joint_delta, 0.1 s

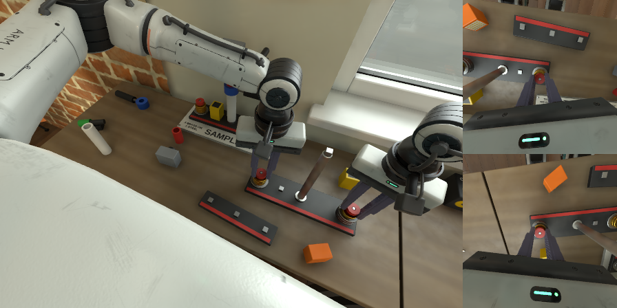R joints 81 35 -91 106 -99 86 83, 426 -127 59, 0 0 -100, 20 98 0, 26. L joints 94 29 -107 106 89 -75 -85, 415 96 61, 0 0 -100, -32 95 0, 25. Torso joints 320. Base. Head 28 54. Camera 135 34 519, 52 28 -81, 47 -88 0

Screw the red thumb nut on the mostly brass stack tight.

R495502506503497504596474 L498500503502498497408475 B500500500
